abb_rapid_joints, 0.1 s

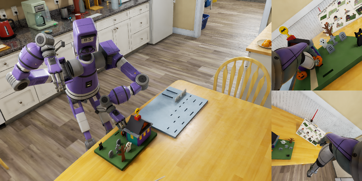R joints 152 60 -65 106 -89 115 -128, 418 -275 497, 0 0 -100, 99 -15 0, 96, tips 15 -12 123, 21 106 124, 4 106 125, -13 107 122. L joints 96 20 -104 117 8 -104 109, 483 4 53, 34 6 -94, -92 -17 -35, 0, tips 18 -55 118, 20 -72 127, 5 -67 126, -10 -40 66. Torso joints 403. Base. Camera 1500 -505 1111, -71 44 -55, 56 83 -5
T_ROB_R: MoveAbsJ [151.7,59.8,-65.0,106.2,-89.2,115.4,-127.7], vmax, fine, tool0;
T_ROB_R: g_MoveTo 96.0;
T_ROB_R: Set_thumb [15.0,-12.0,123.1];
T_ROB_R: Set_index [21.1,105.6,124.2];
T_ROB_R: Set_middle [4.0,106.2,125.3];
T_ROB_R: Set_ring [-12.5,106.7,121.6];
T_ROB_L: MoveAbsJ [96.4,19.9,-103.5,117.0,8.1,-103.5,109.5], vmax, fine, tool0;
T_ROB_L: g_MoveTo 0.0;
T_ROB_L: Set_thumb [18.0,-55.3,117.6];
T_ROB_L: Set_index [20.4,-71.8,127.1];
T_ROB_L: Set_middle [4.8,-67.0,125.9];
T_ROB_L: Set_ring [-10.0,-40.5,66.1];
Set_torso [402.6];
Set_base [0.0,0.0,0.0];

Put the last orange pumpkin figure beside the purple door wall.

T_ROB_L: MoveAbsJ [96.7,20.6,-103.7,117.5,8.1,-102.3,108.7], vmax, fine, tool0;
T_ROB_L: Set_thumb [17.1,-60.8,114.7];
T_ROB_L: Set_index [20.6,-68.7,126.6];
T_ROB_L: Set_middle [5.0,-63.2,124.7];
T_ROB_L: Set_ring [-10.2,-40.6,65.5];
Set_base [0.0,0.1,0.0];
